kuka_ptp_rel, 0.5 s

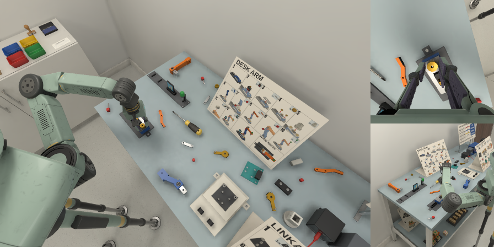R joints -50 109 70 133 62 91 65, 520 -121 65, -1 0 -100, -47 88 1, 31. Torso joints 590. Base. Camera 177 -476 795, 47 18 -86, 27 -96 -5

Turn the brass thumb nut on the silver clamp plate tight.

PTP_REL {A1 -0.07, A2 -0.71, A3 -0.16, A4 0.14, A5 0.26, A6 0.12, A7 -59.95}
SET_torso({t1 0.9})
